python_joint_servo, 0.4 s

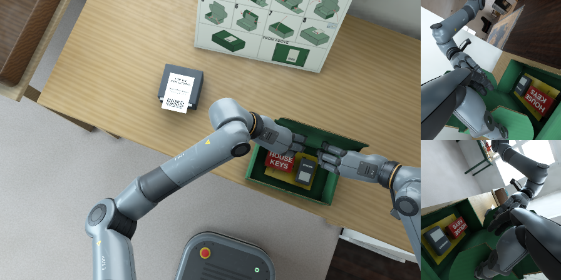R joints 30 51 -29 105 94 -60 -73, 579 -116 949, 37 25 -89, -19 96 19, 72, tips 17 -1 124, 27 86 125, 6 89 125, -16 85 121. L joints 34 37 -31 101 84 -65 -70, 583 37 948, 35 -27 -90, 26 95 -19, 75, tips 18 2 123, 27 -89 125, 6 -90 125, -16 -90 121. Torso joints 685. Base. Camera 381 167 1888, 15 5 -99, 30 -95 0
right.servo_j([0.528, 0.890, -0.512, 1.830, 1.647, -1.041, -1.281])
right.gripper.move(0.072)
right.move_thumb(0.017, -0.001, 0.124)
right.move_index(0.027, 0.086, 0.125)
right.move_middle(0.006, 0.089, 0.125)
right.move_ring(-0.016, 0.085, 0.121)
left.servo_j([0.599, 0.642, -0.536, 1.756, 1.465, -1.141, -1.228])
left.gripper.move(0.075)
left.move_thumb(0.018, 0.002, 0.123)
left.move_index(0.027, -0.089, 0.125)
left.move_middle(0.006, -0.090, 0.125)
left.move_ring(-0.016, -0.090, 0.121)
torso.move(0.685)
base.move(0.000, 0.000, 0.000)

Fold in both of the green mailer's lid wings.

right.servo_j([0.535, 0.882, -0.520, 1.828, 1.641, -1.039, -1.280])
right.gripper.move(0.068)
right.move_thumb(0.017, 0.002, 0.123)
right.move_index(0.028, 0.090, 0.125)
right.move_middle(0.006, 0.090, 0.124)
right.move_ring(-0.017, 0.090, 0.121)
left.servo_j([0.604, 0.635, -0.544, 1.757, 1.460, -1.138, -1.225])
left.gripper.move(0.059)
left.move_thumb(0.017, -0.006, 0.124)
left.move_index(0.028, -0.090, 0.125)
left.move_ring(-0.017, -0.091, 0.121)
